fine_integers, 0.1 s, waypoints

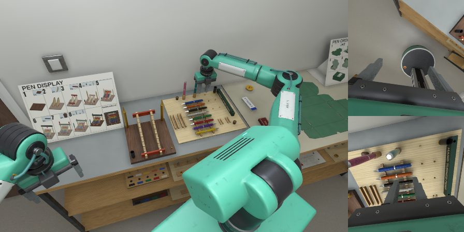R 624 -512 120, 0 1 -100, -37 -93 -1, 32. L 426 282 331, 0 0 -100, 0 -100 0, 110. Camera 45 201 915, 50 -44 -75, -63 -78 4
62371,-51230,11984,-30735,5917,64,3240,42573,28197,33137,-31406,-10,21,11000

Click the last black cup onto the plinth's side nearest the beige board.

63063,-56665,11485,-30823,5939,-109,3240,42587,28254,33101,-31408,16,26,11000
